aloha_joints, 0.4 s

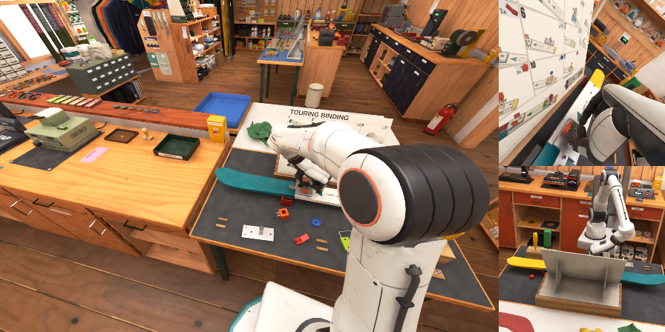R joints -30 19 104 -66 89 95, 559 117 96, -1 -6 -100, 25 -97 6, 0, tips 24 53 155, 26 78 158, 9 63 92, -14 60 81, -31 59 74. Torso joints 472. Base. Camera 18 186 700, 66 25 -70, 36 -93 0
[-0.518, 0.327, 1.823, -1.151, 1.561, 1.666, 0.00, 0.024, 0.053, 0.155, 0.026, 0.078, 0.158, 0.009, 0.063, 0.092, -0.014, 0.060, 0.081, -0.031, 0.059, 0.074, 0.472, 0.000, 0.000, 0.000]

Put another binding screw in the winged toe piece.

[-0.518, 0.332, 1.829, -1.149, 1.551, 1.677, 0.00, 0.025, 0.058, 0.153, 0.027, 0.073, 0.155, 0.009, 0.063, 0.092, -0.014, 0.060, 0.082, -0.030, 0.058, 0.075, 0.472, 0.000, 0.000, 0.000]
